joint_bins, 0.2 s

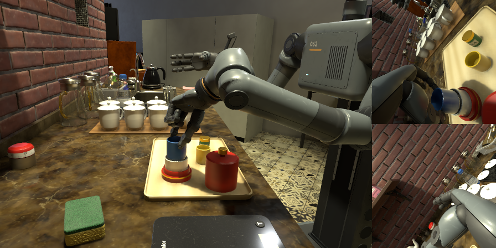R joints 8 26 -25 131 -21 -53 137, 587 -128 290, 74 67 -1, 67 -74 -11, 96, tips 17 -13 122, 29 106 124, 6 107 125, -18 107 121. L joints 37 27 -2 73 -121 73 104, 689 165 111, 43 5 -90, -26 96 -7, 30, tips 16 -14 124, 26 -74 125, 6 -45 63, -14 -43 56. Torso joints 602. Camera 816 749 327, -24 -93 -29, -97 25 2

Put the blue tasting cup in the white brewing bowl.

128 128 128 128 128 128 128 255 128 128 128 128 128 128 128 128 128 128 128 128 125 126 127 127 128 123 125 39 128 128 128 128 128 128 128 128 128 128 128 128 128
